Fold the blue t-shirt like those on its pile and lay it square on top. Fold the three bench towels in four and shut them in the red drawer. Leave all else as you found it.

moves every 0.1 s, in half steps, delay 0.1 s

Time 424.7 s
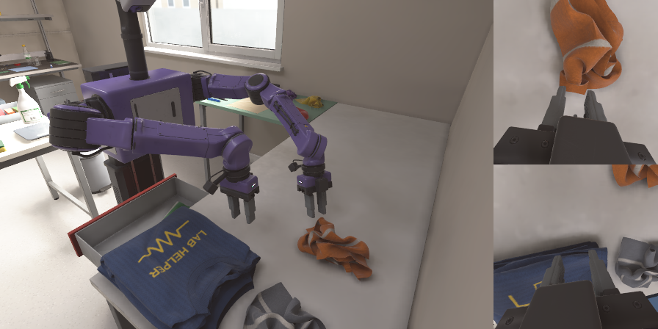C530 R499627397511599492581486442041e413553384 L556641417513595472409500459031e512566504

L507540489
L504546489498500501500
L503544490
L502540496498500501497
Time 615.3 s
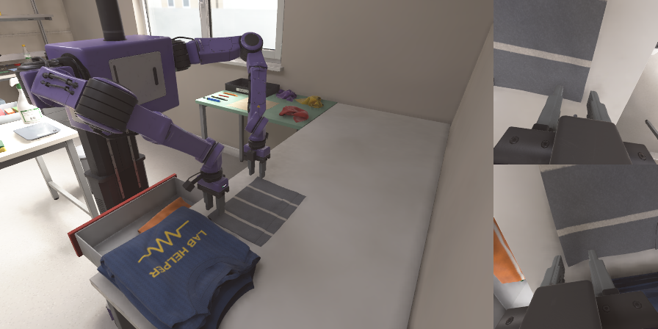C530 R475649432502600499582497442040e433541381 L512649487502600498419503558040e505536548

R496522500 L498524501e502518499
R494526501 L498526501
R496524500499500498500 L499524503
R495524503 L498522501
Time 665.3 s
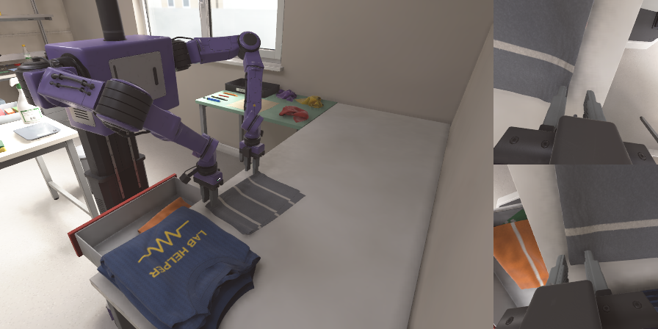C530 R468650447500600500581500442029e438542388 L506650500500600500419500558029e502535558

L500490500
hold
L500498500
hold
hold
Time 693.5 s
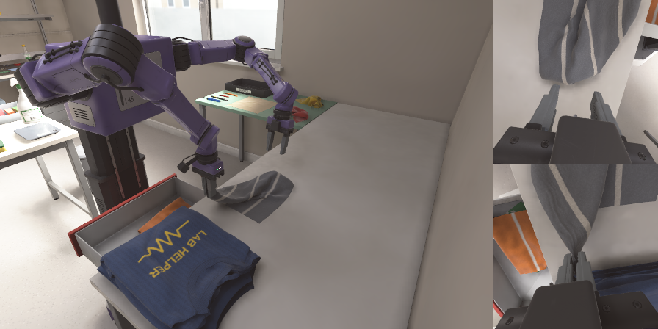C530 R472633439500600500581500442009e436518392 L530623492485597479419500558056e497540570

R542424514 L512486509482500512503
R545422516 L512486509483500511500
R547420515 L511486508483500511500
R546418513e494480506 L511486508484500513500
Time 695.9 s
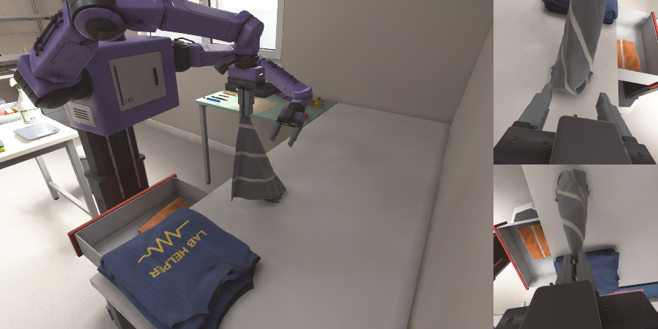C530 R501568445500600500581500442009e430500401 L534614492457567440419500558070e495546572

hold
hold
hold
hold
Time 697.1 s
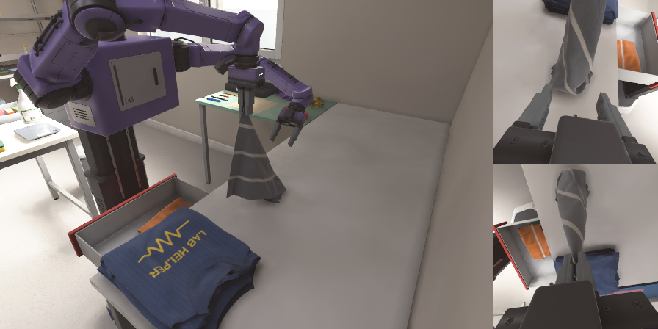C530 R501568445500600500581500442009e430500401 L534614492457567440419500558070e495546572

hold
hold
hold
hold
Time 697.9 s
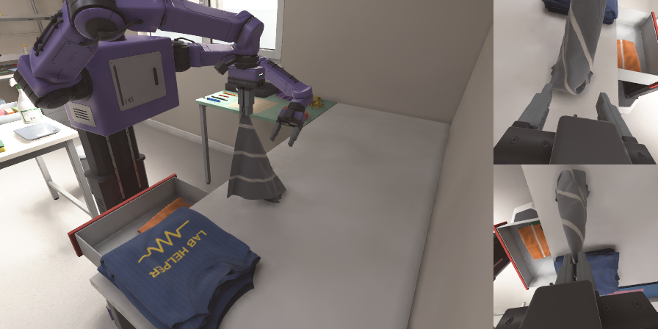C530 R501568445500600500581500442009e430500401 L534614492457567440419500558070e495546572

hold
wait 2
R500498500500496500500 L500500500502500499500
R504494503500490500500 L503502501505500497497
R508490502500482500500 L508502502511500494500
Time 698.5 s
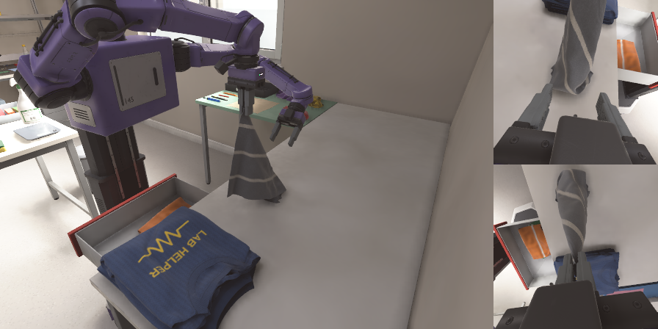C530 R501568445500600500582500443009e430500401 L534614492457568440419500558070e495546572

R512486505500476500500 L511502503513500491500
R515484506500470500500 L512504505517500489500
R517482506500464500500 L512504505518500488495
R518482508500462500500 L514504504519500485500
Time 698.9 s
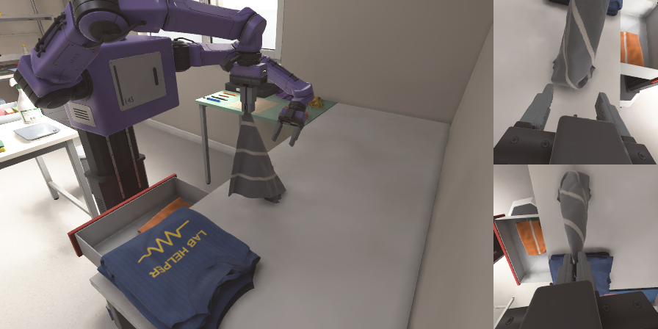C530 R503565446500600500590500456009e432502402 L536615493461575446419499558062e496544571

R518482508500462500500 L516504505521500484500
R518482508500462500500 L516504505521500484500
R516486507500462500500 L514504504522500486495e507492492
R516488507500462500500 L513504502520500487500e507494492
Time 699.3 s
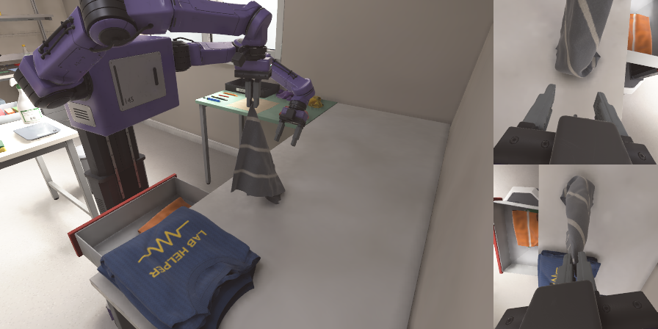C530 R506562447500600500598501479010e434504405 L538615494469584456419500558057e496542570

R516490507500462500500 L513506502520500487500e505496493
R516492507500462500500 L514504501519500485500
R516496507499462498500e516522507 L514504501519500485495
R516498507501462497500 L514504501517500486500
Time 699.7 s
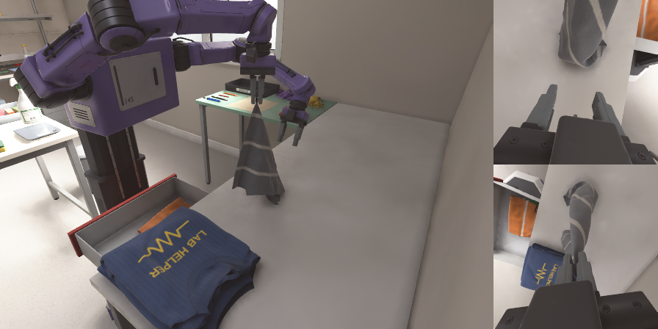C530 R509560449499600500600501502010e437507407 L541616494476591467418500558052e497541569

R516500507500462500500 L513502499517500489500
R516500507500462500500 L511504499515500490500
R516500507500462500500 L511506499513500491496
R514500508500462500500 L511506499513500491500
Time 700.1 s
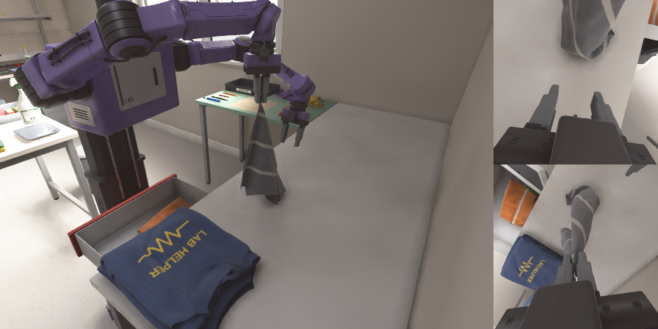C530 R512560450500600500596500529010e439511409 L544617494483596477418500558048e499539566

R514500508500462500500 L511506499513500491500
R513498507500462500500 L512506498515500490500
R514500508499462498500 L512508498515502490496
R513500507499462498500 L512508498515500490500
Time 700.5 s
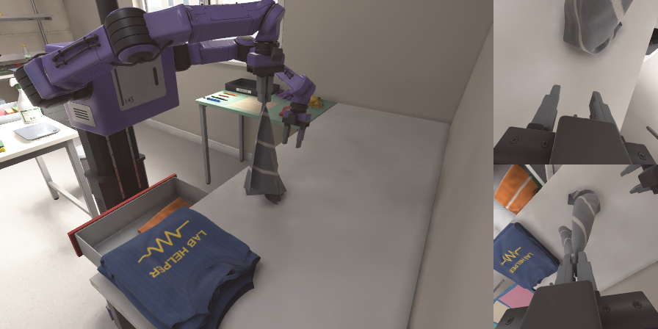C530 R514560452499600500588501548010e441514412 L545618494488598484418500558044e500538563

R514500508500462500500 L512508498513500491500
R513498507502462499500 L512508498513500491500
R513500507502464499500 L512508498513500491497
R512500505500466500500 L511508496513500491500
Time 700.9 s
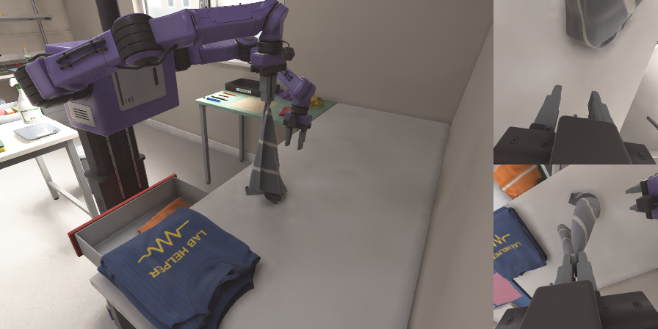C530 R517560453500600500574500567010e443516416 L548620494494600493419499558041e502537559

R510500506500470500500 L510508497511500491500
R507500505500476500500 L507506496508500493500
R505500504499482498500 L504504500506500494500
L502502499
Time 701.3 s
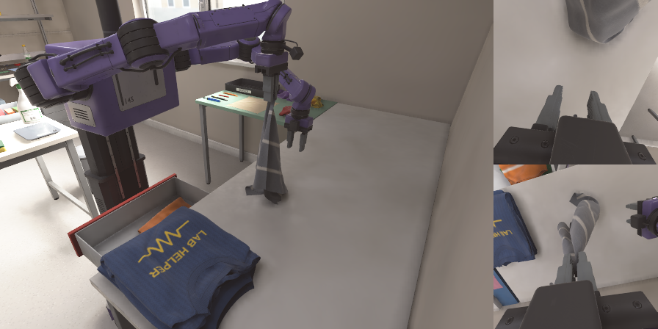C530 R519560454500600500561500579010e444518419 L550621493499600499418500558041e503536556

R501498502500496500500
hold
hold
hold
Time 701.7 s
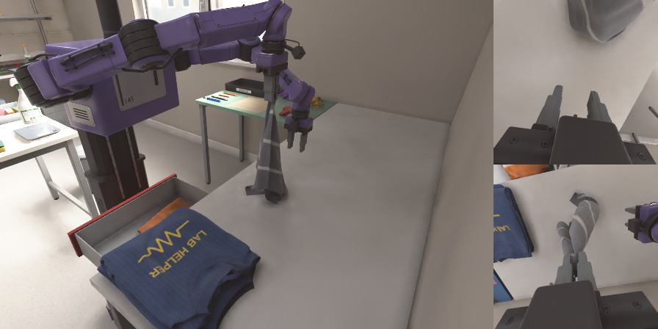C530 R519560454500600500558500581010e444518419 L550621493500600500419500558041e503536556

hold
hold
hold
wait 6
R497498499500496500500e501506493 L498498496496500502500
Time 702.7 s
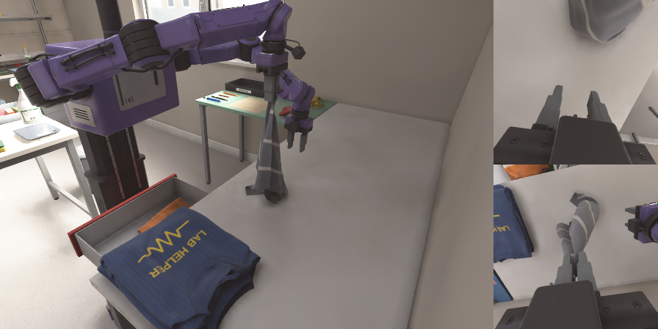C530 R519560454500600500559500581010e444518419 L550621493500600500419500558041e503536556

R495496498500494500500 L495496491492500507500
R491492496500490500500 L491494484485500510500
R490488494500488500500 L488492479481500515500
R486484492500484500500 L486490475476500518500
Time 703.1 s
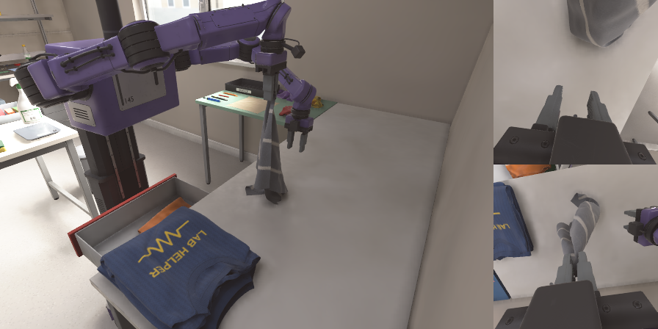C530 R518559454500600500554500584010e444518417 L549621491495600493419500558041e503537557

R484482493500482500500 L485488472472500520500
R484482493500480500500 L483486468469500522500e496522514
R484482493500480500500 L483486468467500523503
R483482494500478500500 L483484468467500523500
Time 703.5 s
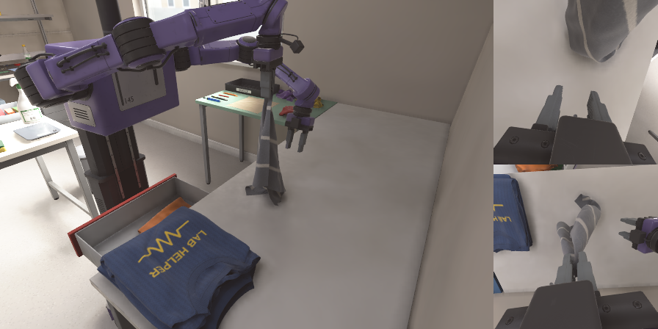C530 R515556452500600500544500590010e442516413 L546618485482595475419500558044e502540558

R484482491500480500500 L484484470469500522500
R484482491501480502500 L483484468469500522500
R484482491501480502500 L484484470469500522500
R484480493500480500500 L484484470470500524500
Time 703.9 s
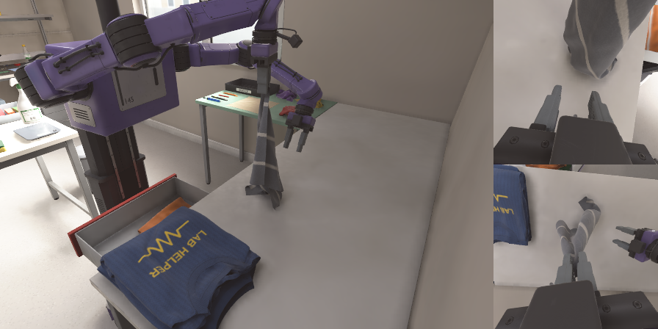C530 R512553451500600501532499595010e441515410 L543616480470585457419500558044e502544559

R484482493498480501500 L484482470470500524500
R484480493498480501500 L484482470469500522500
R482482492500478500500 L484482470469500522503
R482482492500478500500 L485482472469500522500
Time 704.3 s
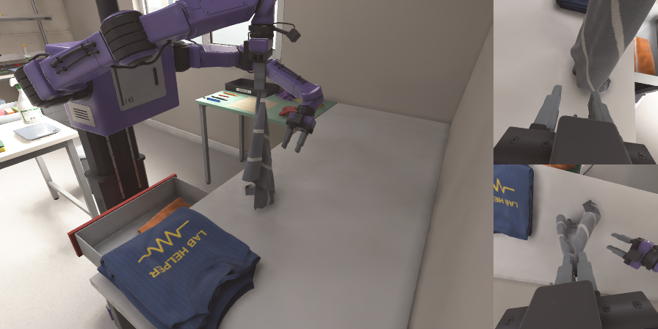C530 R510549450500600500520500598011e440513407 L540613475459571443419500558047e502547558

R484482491500480500500 L485480472470498524500
R484482491500480500500 L485480472469500522500
R484482493500480500500 L485480472467500523500
R484482493500480500500 L487480473467500523500
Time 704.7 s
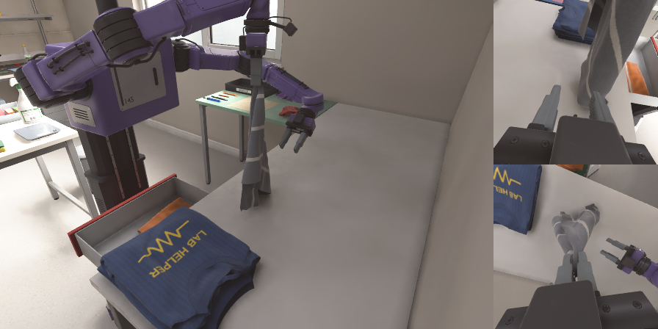C530 R507546448500600500507500600011e438512404 L537609470450552430419500558047e502552556

R484482493501480502500e495500487 L485480472470500524500
R484480491500480500500e497502486 L486480474470500524500
R484482491500480500500e495500487 L486480474469500522503
R484482493500480500500 L486480475469498522500
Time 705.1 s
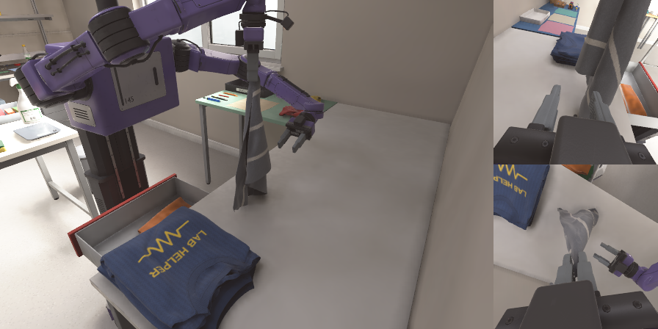C530 R504543447500600500495500600011e437512401 L535606465444530423419500558048e502558553

R484482493500480500500 L486478475469500522500
R485482494500482500500 L487480477470500521500
R485486494500484500500 L491482480474500519500
R490488494500486500500 L493488483481500515500
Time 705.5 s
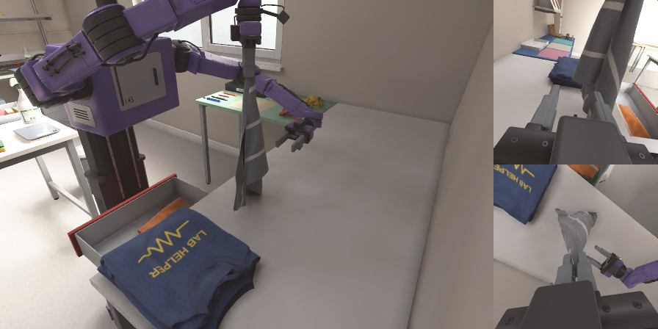C530 R502540446500600500483500599011e436511400 L533602461442508419419500558050e501563549

R493492495500490500500 L494490489485500510500
R495494498
L499496498
R498498501
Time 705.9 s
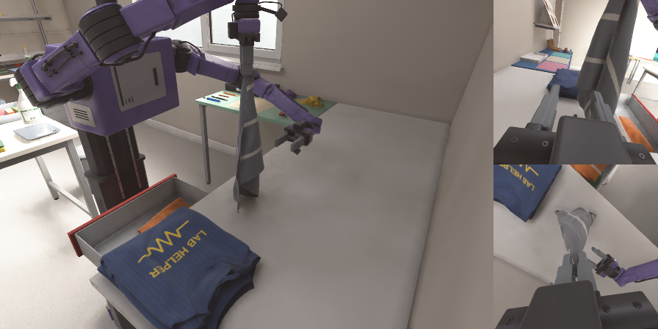C530 R501539445500600500479500598011e435510399 L532601460442500419419500558050e501565547

L499500498
hold
hold
hold
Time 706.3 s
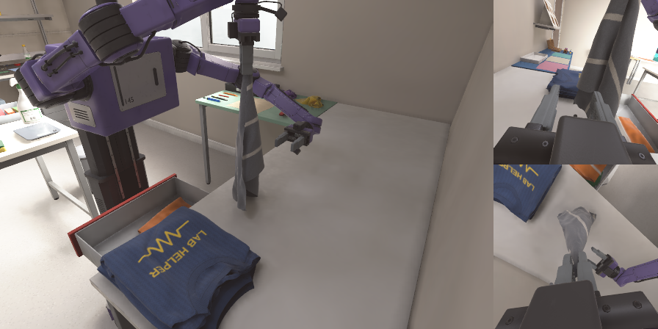C530 R501539445500600500479500598011e435510399 L532601459442500419419500558050e501565547

hold
hold
hold
hold
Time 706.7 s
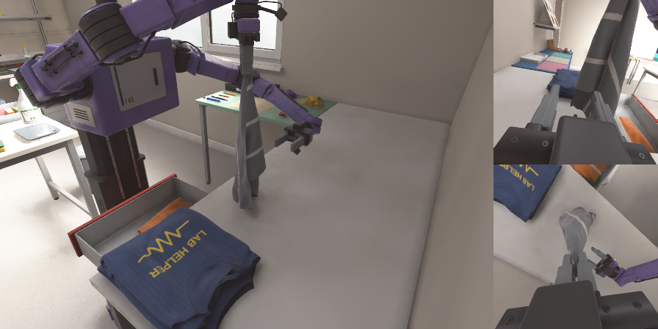C530 R501539445500600500479500598011e435510399 L532601459442500419419500558050e501565547

hold
hold
hold
hold
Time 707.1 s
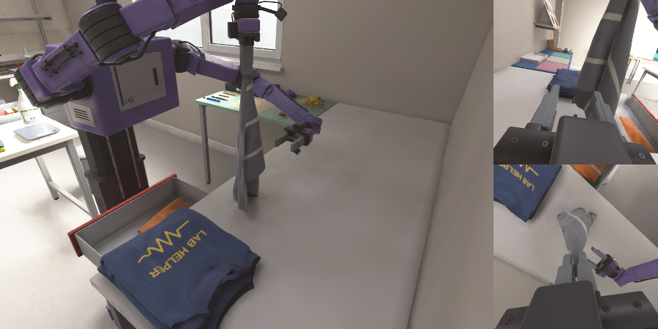C530 R501539445500600500479500598011e435510399 L532601459442500419419500558050e501565547

hold
hold
hold
hold
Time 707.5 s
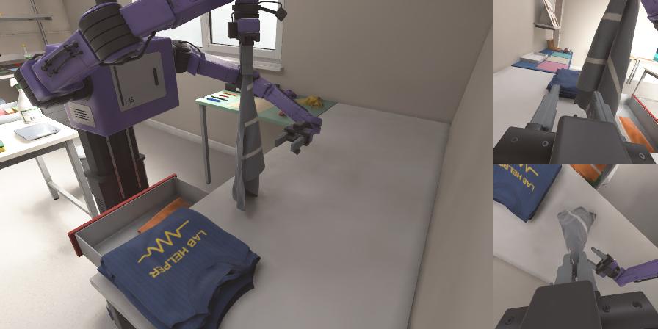C530 R501539445500600500479500598011e435510399 L532601459442500419419500558050e501565547

hold
hold
hold
hold
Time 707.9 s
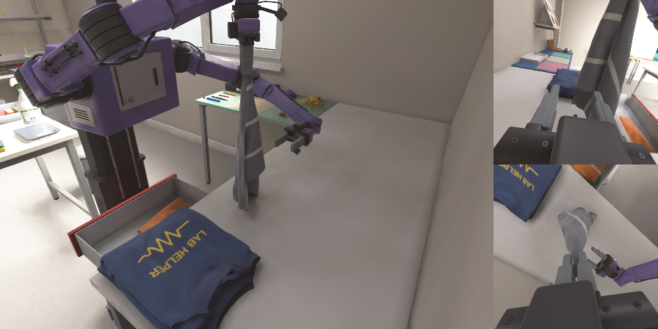C530 R501539445500600500479500598011e435510399 L532601459442500419419500558050e501565547

hold
hold
L495500496500502500503
L490502490500506500506
L483502482502510499500
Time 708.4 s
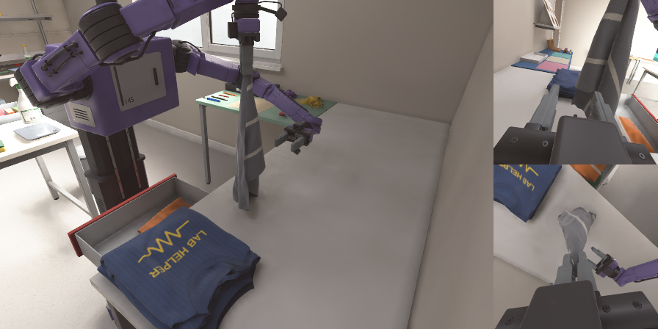C530 R501539445500600500479500598011e435510399 L532601459441500419419500559056e501566546

L478504476502512499506
L472504470502516499500
L468504467502520499506
L467504465504522498500
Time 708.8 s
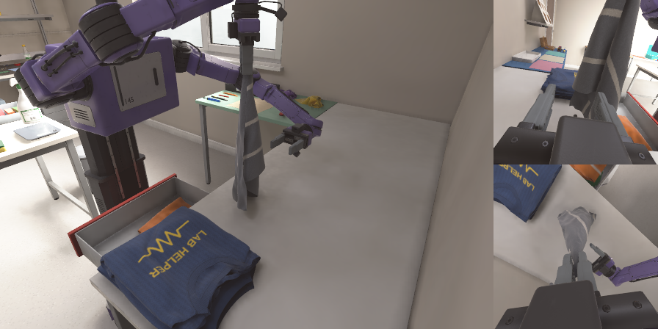C530 R501539445500600500479500598011e435510399 L528602455435501424424500565068e502566540

L467504465504520498504
L466504466504518498500
L466502466501518497500
L465500469501516497500
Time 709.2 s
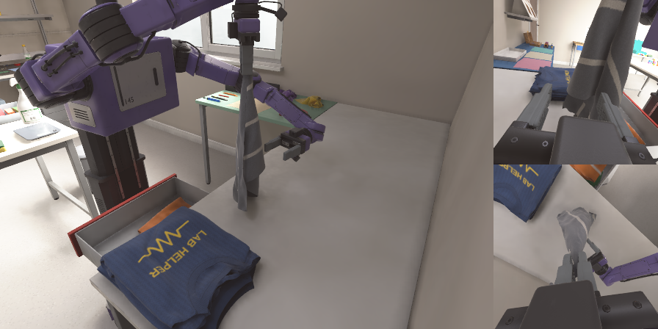C530 R501539445500600500479500598011e435510399 L522602449426503433433499574072e502567532

L463498470501512497500e497506481
L460500474502510499500
L458500478502510499500
L459500479500510500500
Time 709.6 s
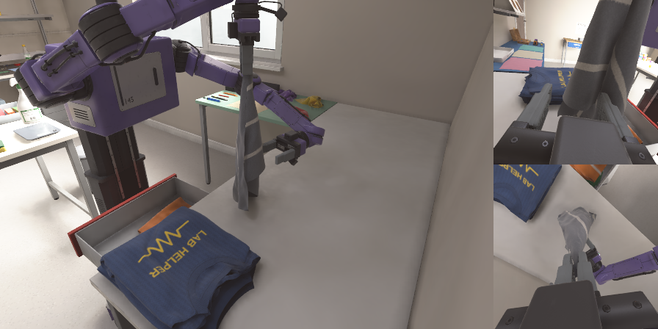C530 R501539445500600500479500598011e435510399 L515602443420505440440499580072e502567529

L461500483500508500500
L470500487500506500500
L477500492
hold
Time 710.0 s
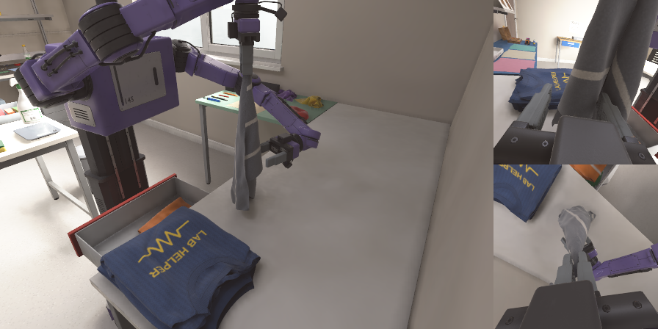C530 R501539445500600500479500598011e435510399 L509602440418505443443499582072e502567529

hold
hold
hold
hold
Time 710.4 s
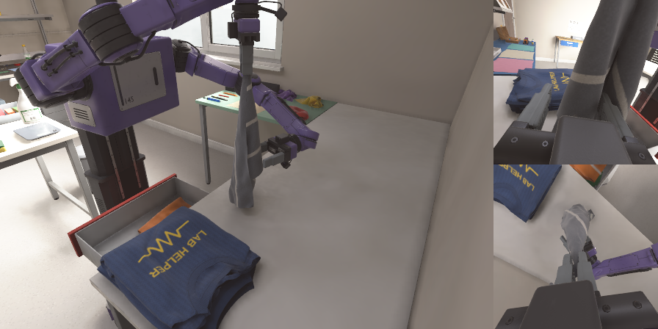C530 R501539445500600500479500598011e435510399 L508602440418505443443500582072e502567529

hold
hold
hold
hold
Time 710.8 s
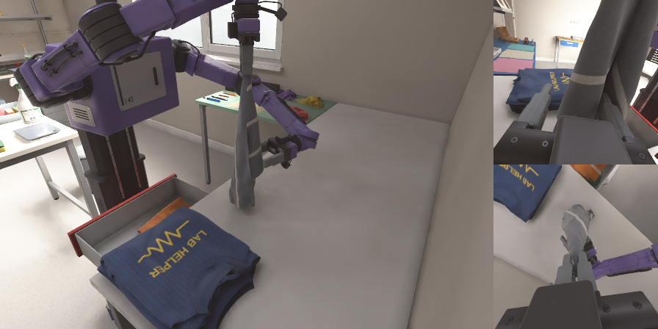C530 R501539445500600500479500598011e435510399 L508602440418505443443500582072e502567529

hold
hold
hold
hold
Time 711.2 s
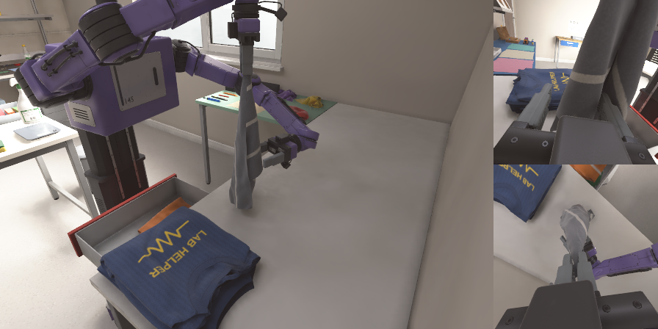C530 R501539445500600500479500598011e435510399 L508602440418505443443499582072e502567529

hold
hold
hold
hold
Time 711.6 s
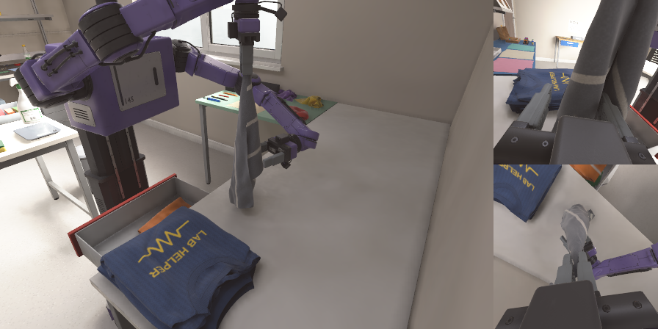C530 R501539445500600500479500598011e435510399 L508602440418505443443499582072e502567529

hold
hold
L498500501500500500488
L496504502500500500476
L495506503
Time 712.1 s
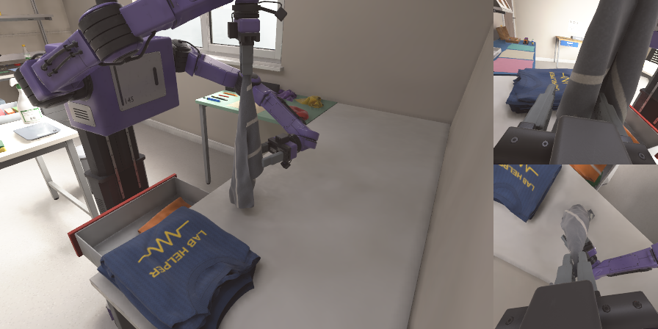C530 R501539445500600500479500598011e435510399 L508603440418505443443500582048e502567529

L493506504500500500488
L493506504
L495506503500500500488
L495506503
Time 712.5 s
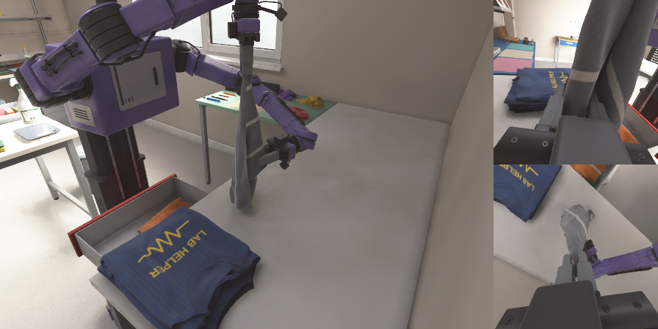C530 R501539445500600500479500598011e435510399 L507604441418505443443500582024e502568530

L495506503
hold
hold
hold
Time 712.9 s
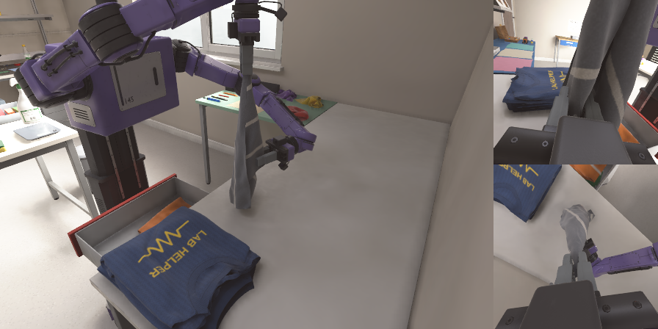C530 R501539445500600500479500598011e435510399 L506605441418505443443499582024e501568531

L500500500500500500490
L500500500500500500490
L500500500500500500490
hold
L500500500500500500503
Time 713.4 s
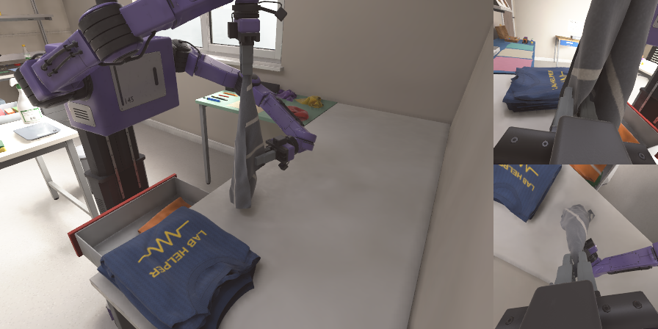C530 R501539445500600500479500598011e435510399 L506605441418505443443499582009e501568530

hold
L498500501500500500494
L498498501500500500494
hold
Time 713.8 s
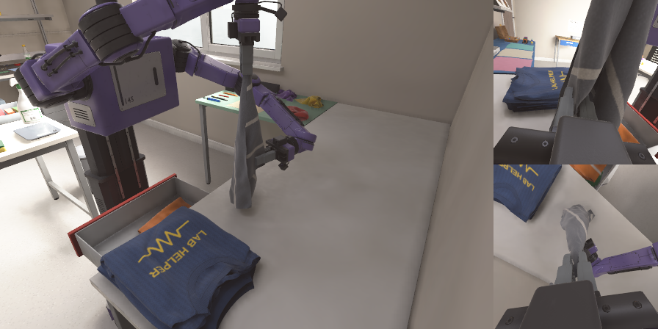C530 R501539445500600500479500598011e435510399 L506605441418505443443499582007e501568531

hold
hold
hold
hold
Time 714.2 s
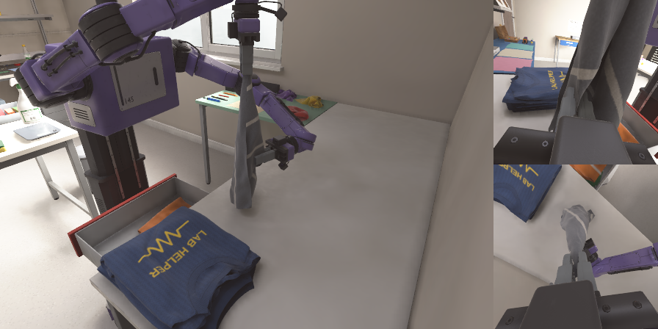C530 R501539445500600500479500598011e435510399 L506604441418505443443499582007e501568531

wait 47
R497500499500502500500 L502500508503500496500
R495500498500506500500 L505498518507498492500
R490500499500510500500 L510496531510494485500
R486500499500514500500 L514492542514492481500
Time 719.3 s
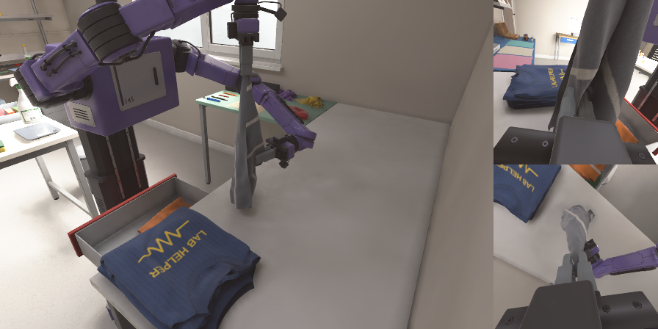C530 R500539445500600501483500598011e435510398 L507604444419512442441499581007e502566535

R483500498498518501500 L517488552517490477500
R479498495498522501500 L518484558520490475500
R479498495500524500500 L517482559521490472500
R477498495500524500500 L517480559523490471500
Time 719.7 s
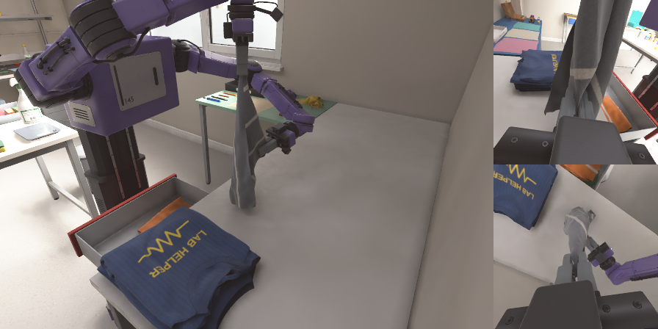C530 R497539444500600500494500600011e432508395 L510602453426529440437499577007e503557549

R477500495501522502500 L515476556523490471500
R477500495501522502500e486494483 L511474553523490471500
R477500495500522500500 L508470552524490473500
R477500495500522500500 L507468551526492472500
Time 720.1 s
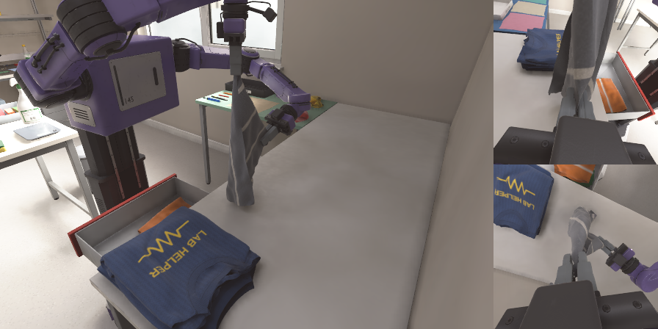C530 R493539443500600500508500600011e430506392 L512598463437550441432499573007e500547562

R477500495500520500500 L507462551527492474500
R474500494501520502500 L505458550527492474500
R474498494500520500500 L504454548527492474500
R474498494500522500500 L502452545527492474500
